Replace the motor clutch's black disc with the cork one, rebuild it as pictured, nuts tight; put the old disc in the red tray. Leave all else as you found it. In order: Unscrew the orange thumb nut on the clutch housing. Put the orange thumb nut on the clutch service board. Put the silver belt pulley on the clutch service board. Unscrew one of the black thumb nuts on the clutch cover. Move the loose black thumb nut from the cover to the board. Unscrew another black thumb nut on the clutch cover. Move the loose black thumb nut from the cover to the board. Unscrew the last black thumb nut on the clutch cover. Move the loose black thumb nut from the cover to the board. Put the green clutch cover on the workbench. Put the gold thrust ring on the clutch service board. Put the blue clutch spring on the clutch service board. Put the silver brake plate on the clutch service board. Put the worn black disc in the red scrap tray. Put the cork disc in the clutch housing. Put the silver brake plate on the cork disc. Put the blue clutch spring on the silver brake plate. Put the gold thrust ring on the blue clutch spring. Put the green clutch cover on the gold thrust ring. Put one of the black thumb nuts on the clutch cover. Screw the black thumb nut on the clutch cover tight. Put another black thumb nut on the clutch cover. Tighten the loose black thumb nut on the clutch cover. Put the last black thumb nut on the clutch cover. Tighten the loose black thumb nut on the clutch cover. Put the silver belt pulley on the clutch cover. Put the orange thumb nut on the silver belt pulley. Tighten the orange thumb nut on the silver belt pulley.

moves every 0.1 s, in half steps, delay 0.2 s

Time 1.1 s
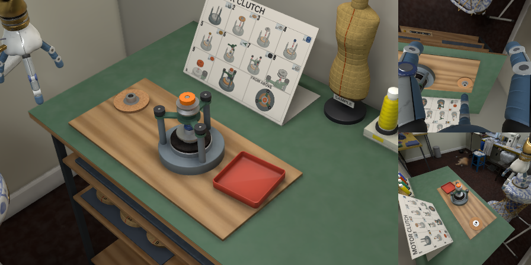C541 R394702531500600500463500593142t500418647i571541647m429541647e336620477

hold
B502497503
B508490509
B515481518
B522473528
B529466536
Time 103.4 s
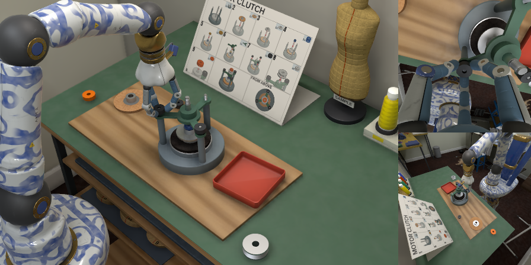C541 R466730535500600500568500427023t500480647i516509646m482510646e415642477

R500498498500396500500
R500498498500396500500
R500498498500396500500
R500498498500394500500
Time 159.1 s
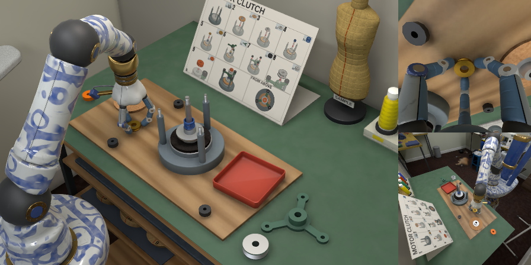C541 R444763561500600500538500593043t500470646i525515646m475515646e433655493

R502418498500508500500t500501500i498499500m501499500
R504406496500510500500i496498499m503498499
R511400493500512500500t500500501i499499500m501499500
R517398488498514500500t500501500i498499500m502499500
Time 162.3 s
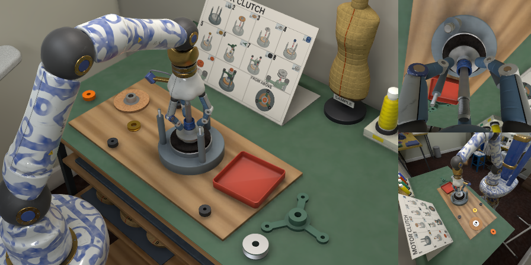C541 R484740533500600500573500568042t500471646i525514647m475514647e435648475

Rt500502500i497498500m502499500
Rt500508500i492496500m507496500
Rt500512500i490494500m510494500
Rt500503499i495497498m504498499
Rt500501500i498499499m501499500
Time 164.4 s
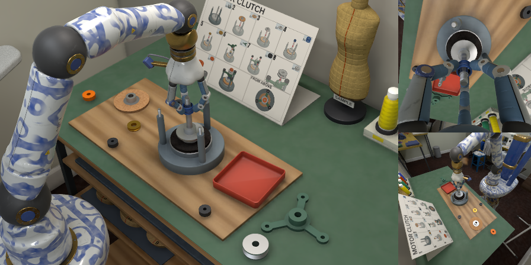C541 R483725533500600500573500568023t500480646i516509646m483510646e431646473

R498448502
R491448505500498500500
R464462519500492500500
R433476532498488500500
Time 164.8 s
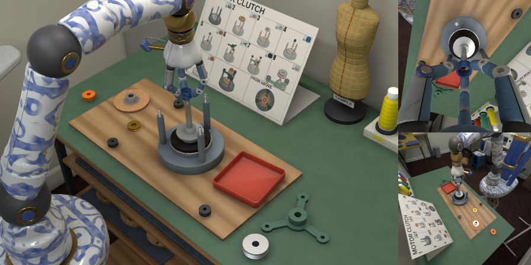C541 R482713534500600500572500569023t500480646i516509646m483510646e429645473

R416488542498484500500
R411498546500482500500
R409500546500482502500
R409500546500480502500
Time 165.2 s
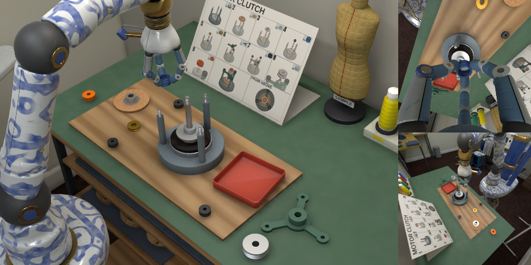C541 R466711542501600500565500576023t500480646i516509646m483510646e423643474

R409500546502480500500t500507497i491495495
R409500546502480500500
R411508544500480502500i490494495m509495496
R415522544500478502500
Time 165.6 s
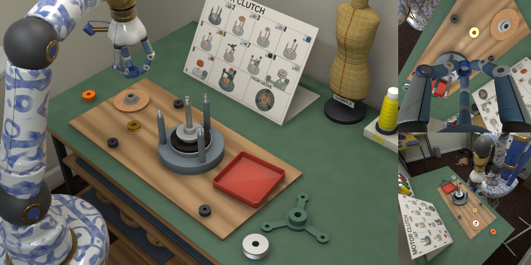C541 R446711553501600500552500585023t500480646i516509646m483510646e418643476

R428544537500478500500e508508523
R441568529500480500500t500508497
R458584522502482502500
R470592515502482502500
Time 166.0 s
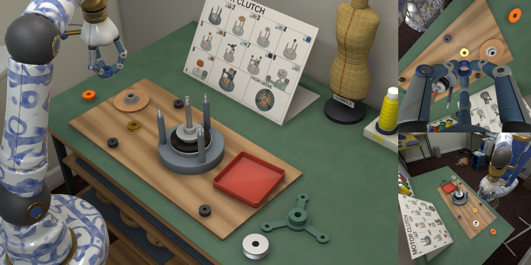C541 R429721561501600499538501593023t500480646i516509646m483510646e419645482

R481598508502482500500
R489598505502486500500
R494596501502490500500
R498592500500492500500
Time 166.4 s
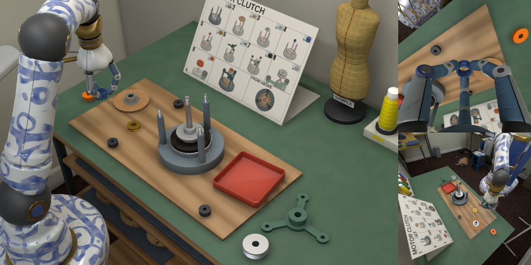C541 R424742564500600500525500597023t500481646i516509646m483510646e423649489

R500574500
R500554500
R500534498
R500520498
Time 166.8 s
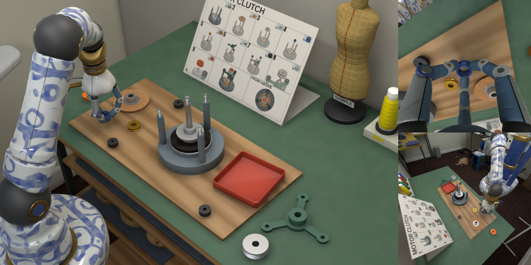C541 R424759564500600499522501598023t500481646i516509646m483510646e427653496

R500508500
R500502500
hold
hold
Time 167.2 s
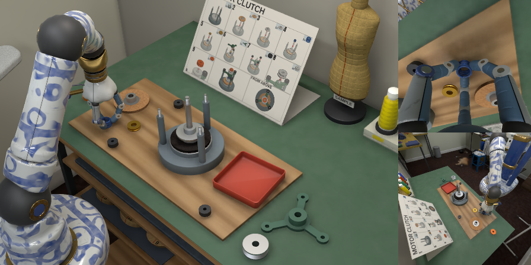C541 R424762564500600500522500598023t500481646i516509646m483510646e427654497

Rt500506497i493496497m507496497
R500498500500498500500t500502499i498499499m502499499
Rt500499500i501500500m499500500
Rt500499500i501500500m499501500
Rt500498500i501501500m499501500
Rt500498500i502501500m498501500
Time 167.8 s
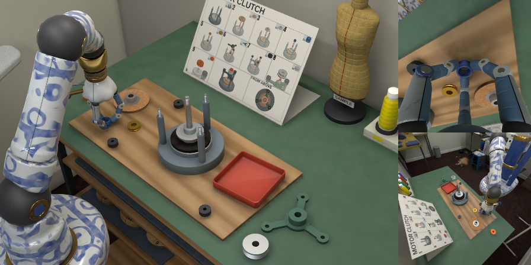C541 R424762564500600500521500598025t500479646i517510646m481511646e427654497

Rt500494500i505503500m495503500
Rt500493500i507504500m495503500
R500488500m496502500
R500470500t500499500i502501500m499500500
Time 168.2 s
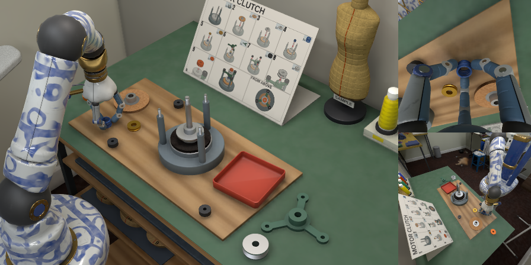C541 R424762564500600500521500598035t500474647i521512646m478513646e427654497

R502446498502502502500t500495500i505503500m495503500
R504426498504504502500t500490500i509505500m491505500
R506412497504504502500t500491500
R511406495504506504500
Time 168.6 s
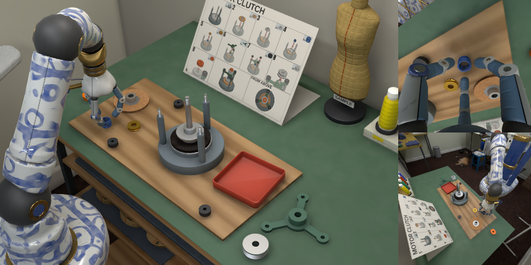C541 R424753564499600501522499598044t500470647i526515646m474515647e425650491

R519404492506508505500
R527406489506508505500
R538410483505508507500
R548416478505508507500
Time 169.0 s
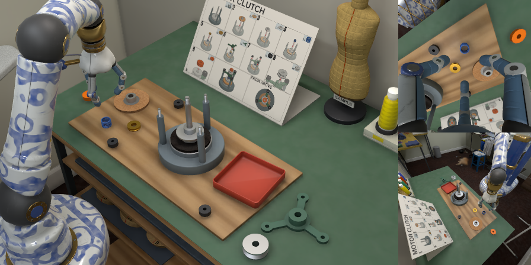C541 R428732562497600505527496596060t500462647i533519646m467519647e420645481

R561430472505510507500
R573442469507510507500
R584460466507508507500
R588476460506508505500
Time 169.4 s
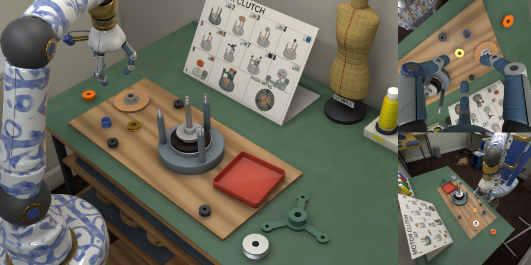C541 R441713556492599512535492593060t500462647i533519646m467519647e418642473

R592490460506510505500e526504482
R592496458505510507500
R592500458505508507500
R590502460505508507500
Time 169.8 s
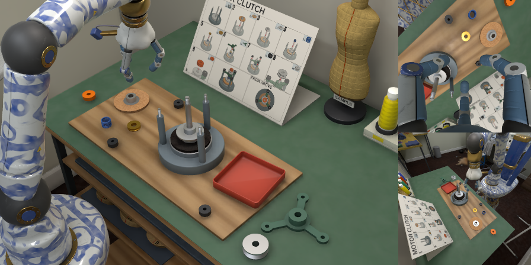C541 R458710548489598517541489591060t500462647i533519646m467519647e423643469

R588502462506508505500
R582504464504508504500
R559508473504506504500
R538512483504506502500
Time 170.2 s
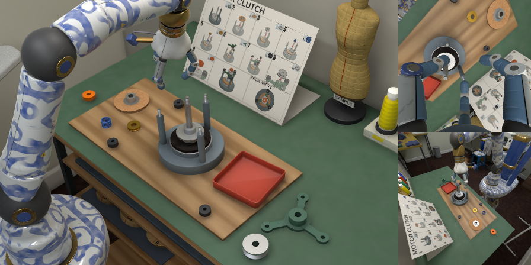C541 R478710540485596522547487588060t500462647i533519646m467519647e432646468

R517508492502504502500
R504502498
hold
R500500500
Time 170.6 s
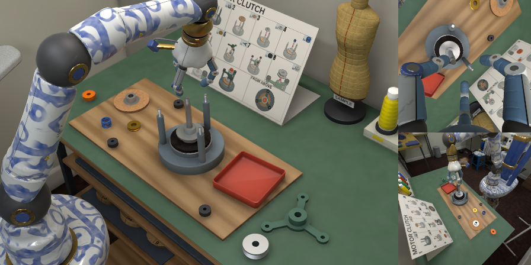C541 R485712536483596524550487586060t500462647i533519646m467519647e435647467

hold
R500510500
R500524498
R498540498
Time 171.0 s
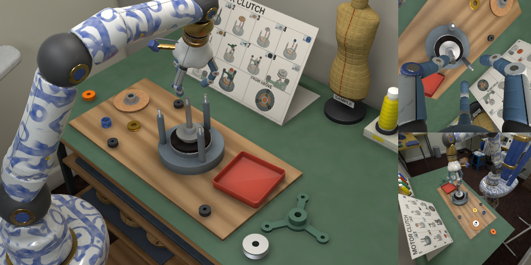C541 R485713537483596524550487586060t500462647i533519646m467519647e435647468

R500554500
R500562500
R500564500
R500564500
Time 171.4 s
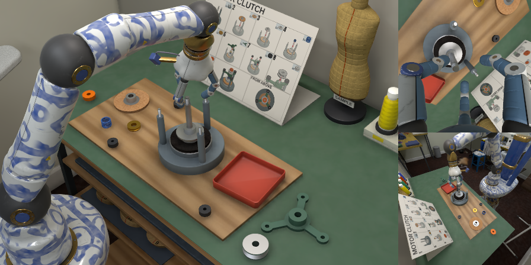C541 R485724536483596524550487586060t500462647i533519646m467519647e437648468

R500564500
R500554500
R498540500
R498528500
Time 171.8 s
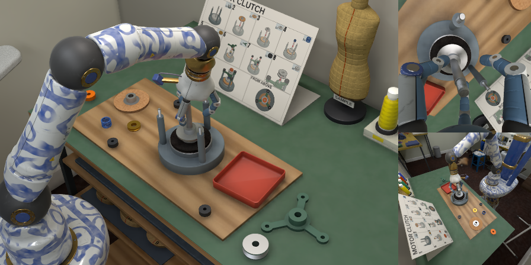C541 R485738536483596524550487586060t500462647i533519646m467519647e441650469

R500518498t500502500i499499500m501499500
R500508500t500505500i496498500m504498500
R500504500t500500501
Rt500499500i496498500m504498500
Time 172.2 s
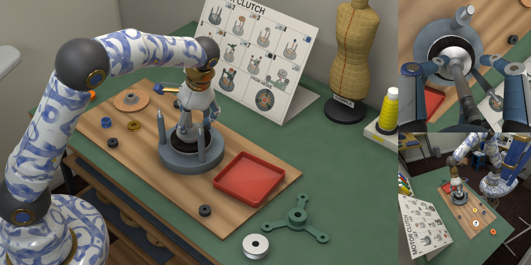C541 R485743536483596524550487586057t500464647i532518646m468518647e442651469

Ri496498500m504498500
Ri496498500m504497500
Ri496498500m504497500
Ri496498500m504498500
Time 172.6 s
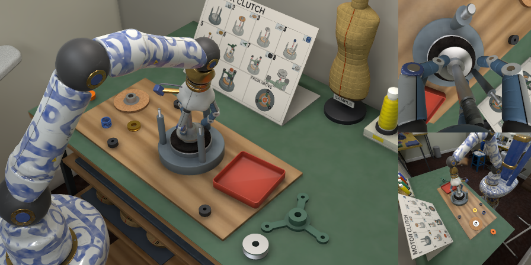C541 R485743536483596524550487586051t500462647i527516646m473516647e442651469

Ri496498500m504498500
Ri496498500m504498500
R500500500500500502500i496498500m504498500
Ri496497500m504498500
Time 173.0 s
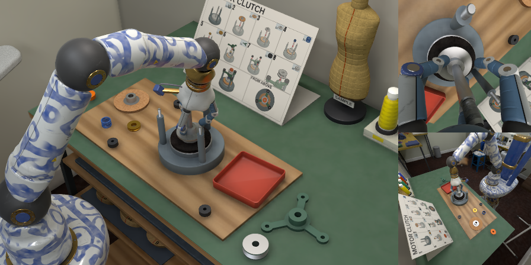C541 R485743536483596524550487586044t500462647i523514646m478513647e442651469

R502500500500500502500i496497500m504498500
R502502500497500506500i496497500m504497500
R502504500497498512500i496498500m504497500
R502506500497498516500i496498500m504497500
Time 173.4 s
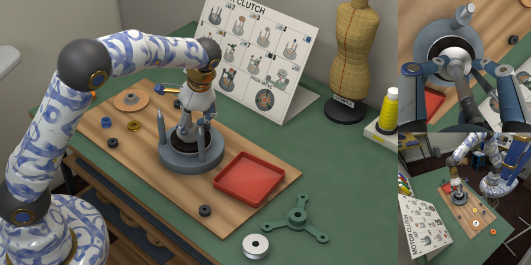C541 R485743536481595523550489586037t500462647i518510646m482511647e444652470

R502506500497498516500i496498500m504498500
R502506502497498514500i496498500m505498500
R502506502497498512500i496498500m504498500
R500504500497498508500i496497500m503498500
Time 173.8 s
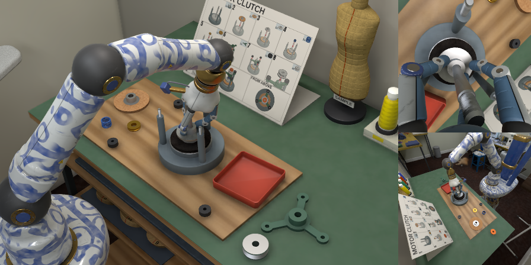C541 R485744536468593520549498587028t500462647i513508647m489507646e450656471

Ri496497500m499500501
R500502500i496497500
Ri495498500
Ri495498500
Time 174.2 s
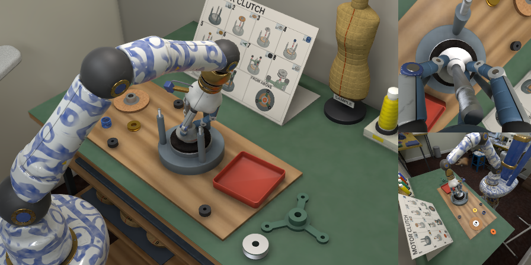C541 R485745536466592519549500587024t500462647i510505647m491506646e452658472

Ri495497500
Rt500505499i495497497m503497498
Rt500510497i490493492m509494494
Rt500515496i486491488m515491491
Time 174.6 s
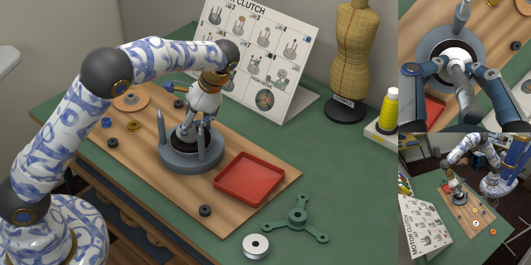C541 R485745536466592519549500587021t500462647i506504648m491506646e452658472

hold
Rt500510498i491493494m509494495
Rt500509498i491494494m507494496
R500498500
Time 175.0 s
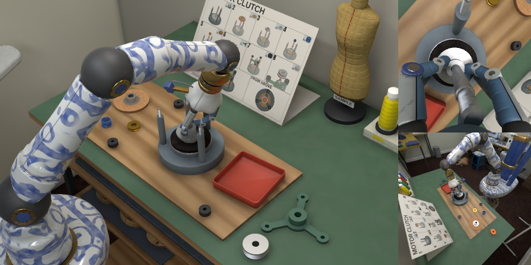C541 R485745536466592519549500587018t500464646i505504646m493505645e452658472

R500488500i490494493
R500476500
R500466500
R500460500
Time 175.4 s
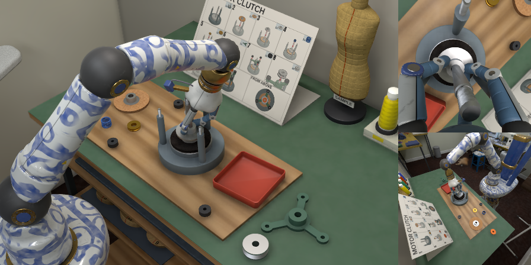C541 R485742536466592519549500587019t500464646i505504646m493505645e451657472

R500458500m508494495
R500460500t500511497i488493492m510493494
R500460500t500513497i487492491m511492493
R500460500t500514496i486491490m512492492
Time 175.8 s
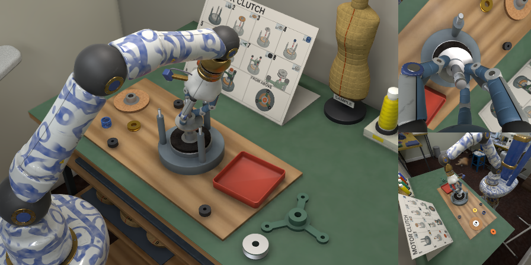C541 R485734536466592519549500587019t500463646i505504645m493505645e448655471

R500460500500500502500
R500460500t500513496
R500462500
R498462500
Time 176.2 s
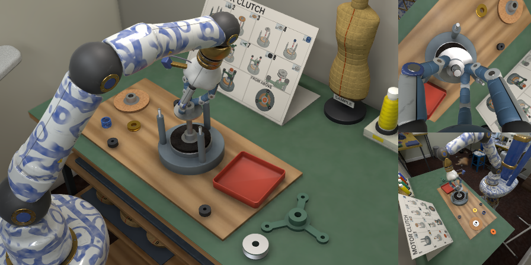C541 R485725537466592519549500587018t500464646i505503645m493505645e447654471

R500460500
R500460500
R493462511
R483462527
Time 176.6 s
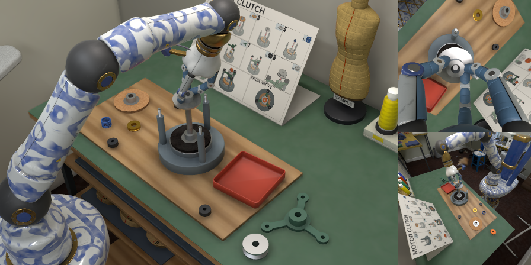C541 R485717537466592519549500587018t500464646i505503645m493505645e445653471

R469472549e500504518
R455486572
R450500584
R448512583
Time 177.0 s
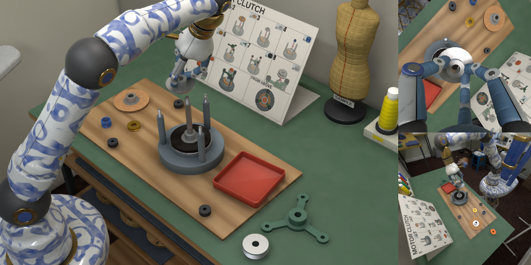C541 R479711547466592519549500587018t500464646i505504645m493505645e445654476

R455538572
R464564559
R474582544
R481594530
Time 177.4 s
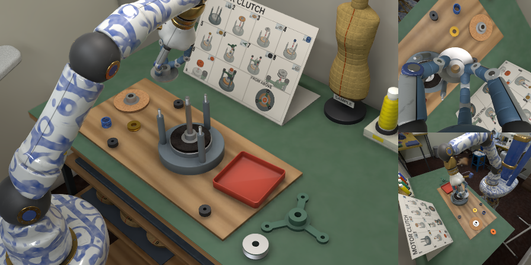C541 R469719563466592518549501587018t500464646i505504645m493505645e445658485

R488598517
R493598509
R495598506
R498596504
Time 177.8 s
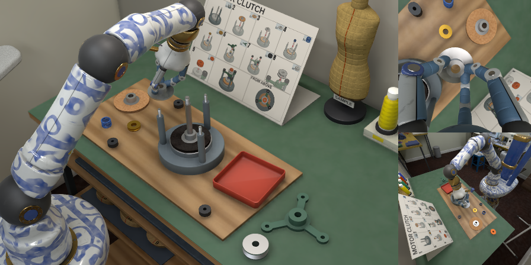C541 R466741569465592519549500587018t500464646i505504645m493505645e449662489

R500578502
R500556500500502500500
R500536498m511492493
R500522498
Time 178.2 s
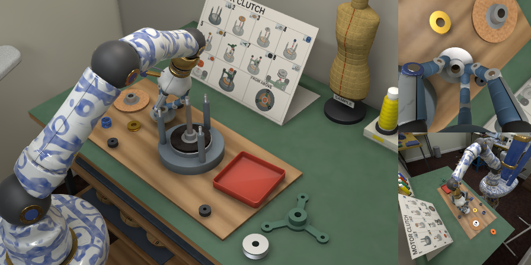C541 R465759570465592519549500587018t500464646i505504645m493505645e453668492

R500510498
R500502498
hold
hold
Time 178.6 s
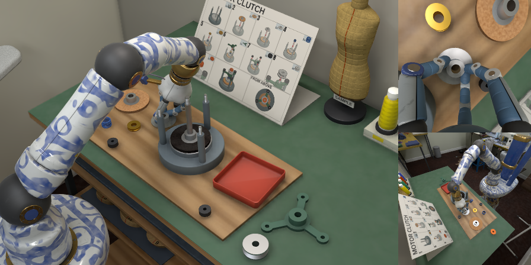C541 R466762569466592519549500587018t500464646i505504645m493505645e453669493

Rt500508498i491494494m507495496
R500496500t500501499i498499499m501499499
R500494500t500499500i501500500m499500500
R500494500t500499500i501501500m499501500
R500492500t500499500i502501500m499501500
R500490500t500498500i502501500m498501500
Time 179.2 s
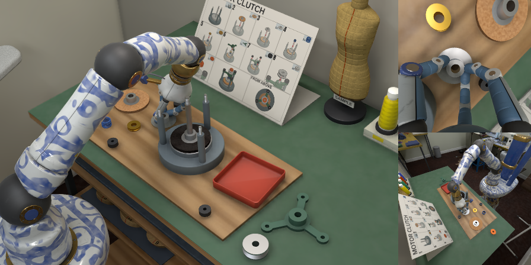C541 R466761569466592519549500587022t500462646i506505646m491507645e453668492

R500490500t500492500i510505500m490505500
R500490500t500488500i519511500m480511501
R500490500t500491500i523513501m479511501
R500490500t500497500i518510501
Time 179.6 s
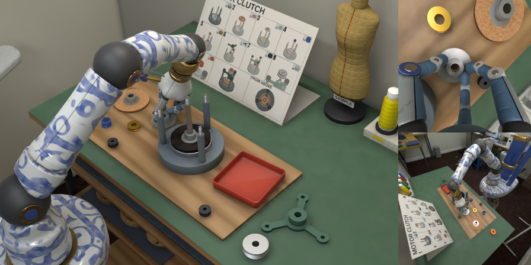C541 R466759569466592519549500587046t500453646i518511646m479513646e453668492

Rt500502500i511506500m492504500
Rt500503500i505502500
Rt500504500
Rt500504500m499500500
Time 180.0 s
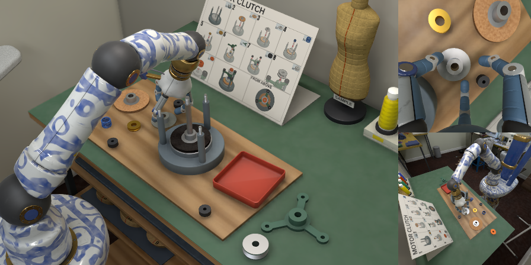C541 R466758569466592519549500587065t500453646i532519647m468519646e452667492

Rt500505500
R500496500t500505500
R500482500t500505500
R500464498t500502500i498499500m501499500
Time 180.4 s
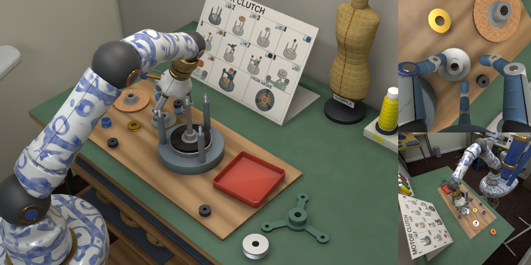C541 R466758569466592519549500587062t500458646i532519647m468519646e452667492

R500438498502500500500t500505500m502499500
R502414496502500502500t500503499i495497499m504498499e490478479
R505402492502500504500t500501500i499500500m501500500
R509398487504500504500t500502500i497498500m503499500
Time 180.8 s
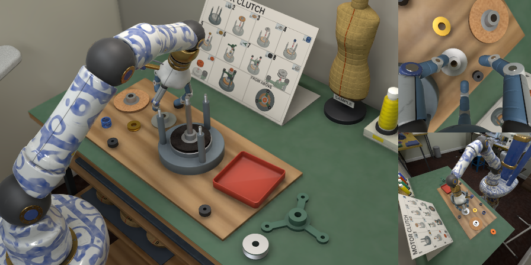C541 R466742569465591520550500587055t500463646i530517646m470517646e450663489

R510396481t500507499i492495498m508495498
R517398473502498504500t500501500i500500499m500499500
R526410460502498504500i503502501m497501501
R536424443502500504500t500497501i506503501
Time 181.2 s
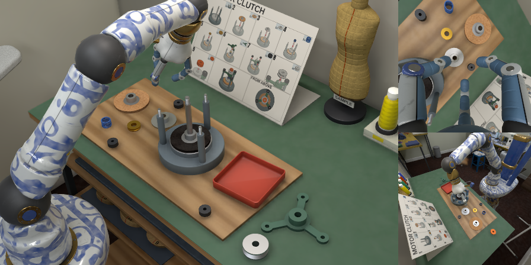C541 R468722565463590522549499587045t500467646i525514645m474515645e446658484

R543450426502500504500
R550476416504500504500
R552494415
R548502420502500504500
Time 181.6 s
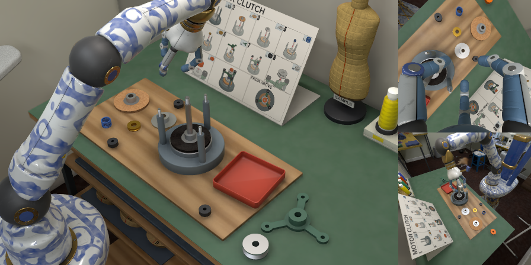C541 R479710547461589525550498587055t500464647i531517646m469517647e446655475

R536508441
R524512462500500502500
R512510481
hold
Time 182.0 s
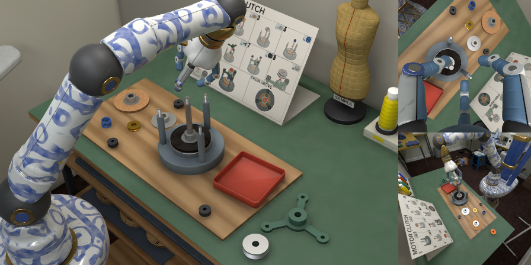C541 R485712536459587526550498587055t500464647i531517646m469517647e448654469

hold
hold
R500512500
R500528500
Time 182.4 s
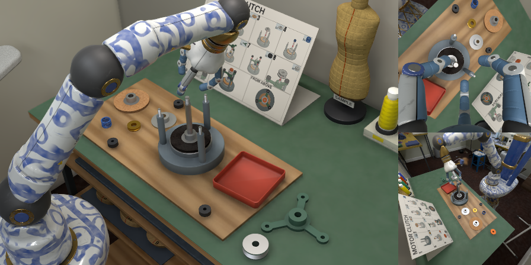C541 R486712535459588525550498587055t500464647i531517646m469517647e448655469

R500544500
R500556500
R500564500
R500566500
